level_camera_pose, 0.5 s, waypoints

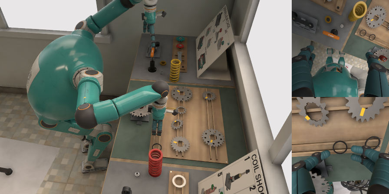R 53 923 746, -2 100 -2, -13 -2 -99, 48, tips 0 -33 135, 12 32 132, -12 32 132. L 19 708 1177, 0 100 0, 22 0 -98, 126, tips 0 75 145, 12 -74 147, -12 -74 147. Base. Camera 958, 0 70 72, 100 0 0
R513731436498600498487498401048t500500500i500500500m500500500 L505677544500600500522500402126t500500500i500500500m500500500 B500500500

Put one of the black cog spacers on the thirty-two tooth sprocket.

R514734436499600498488498401042t500502496i500497498m500497498
